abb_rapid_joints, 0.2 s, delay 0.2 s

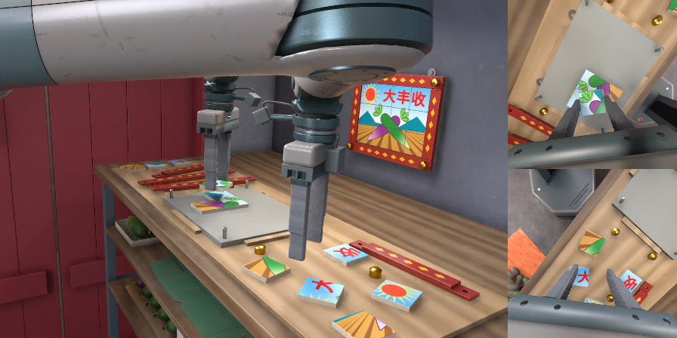R joints 100 46 -106 110 -87 79 -63, 573 -247 72, 0 1 -100, 82 58 1, 68. L joints 103 30 -110 107 97 -74 27, 575 123 74, -1 0 -100, -73 -68 0, 57. Torso joints 634. Base. Camera 190 -777 350, 46 86 -24, 89 -46 4
T_ROB_R: MoveAbsJ [99.8,46.2,-106.1,110.1,-86.9,78.8,-62.6], vmax, fine, tool0;
T_ROB_R: g_MoveTo 67.9;
T_ROB_L: MoveAbsJ [102.8,29.9,-109.9,106.6,97.2,-74.4,26.9], vmax, fine, tool0;
T_ROB_L: g_MoveTo 56.9;
Set_torso [633.6];
Set_base [0.0,0.0,0.0];

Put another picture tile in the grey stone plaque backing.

T_ROB_R: MoveAbsJ [97.7,52.1,-107.0,109.7,-89.4,78.2,-72.6], vmax, fine, tool0;
T_ROB_L: MoveAbsJ [98.9,18.8,-106.3,96.0,96.8,-75.9,-7.8], vmax, fine, tool0;
T_ROB_L: g_MoveTo 47.1;
Set_base [0.2,0.0,0.0];
